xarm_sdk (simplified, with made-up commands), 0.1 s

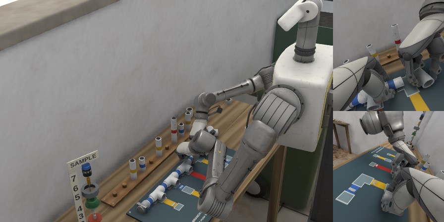R 460 -156 33, -31 6 -95, 17 99 0, 18, tips 14 25 134, 17 70 135, 7 48 68, -11 47 60. L 499 -67 30, -3 -28 -96, -100 10 0, 12, tips 15 -30 134, 17 -67 135, 7 -48 68, -11 -46 60. Base. Camera -135 1336 1245, 40 -75 -52, -89 -45 -4
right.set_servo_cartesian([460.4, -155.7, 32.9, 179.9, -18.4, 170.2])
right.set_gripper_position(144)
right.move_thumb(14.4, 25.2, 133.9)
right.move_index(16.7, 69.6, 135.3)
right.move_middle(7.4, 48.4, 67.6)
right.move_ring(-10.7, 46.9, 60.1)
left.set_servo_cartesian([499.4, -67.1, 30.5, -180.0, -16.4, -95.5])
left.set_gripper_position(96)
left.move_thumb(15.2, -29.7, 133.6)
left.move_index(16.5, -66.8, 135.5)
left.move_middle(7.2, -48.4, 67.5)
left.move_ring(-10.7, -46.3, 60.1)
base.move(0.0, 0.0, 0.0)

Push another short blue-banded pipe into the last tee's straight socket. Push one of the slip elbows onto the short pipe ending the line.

right.set_servo_cartesian([460.3, -156.3, 33.0, 179.8, -18.3, 170.2])
right.set_gripper_position(21)
right.move_thumb(15.4, 39.9, 130.9)
right.move_index(18.7, 55.2, 131.2)
right.move_middle(7.4, 47.9, 68.0)
right.move_ring(-10.6, 46.3, 60.2)
left.set_servo_cartesian([500.4, -61.8, 30.9, -179.7, -19.4, -95.5])
left.set_gripper_position(0)
left.move_thumb(13.7, -43.7, 129.7)
left.move_index(18.5, -53.6, 130.8)
left.move_middle(7.2, -48.4, 68.0)
left.move_ring(-10.7, -46.1, 60.4)
base.move(-0.1, 0.0, 0.0)
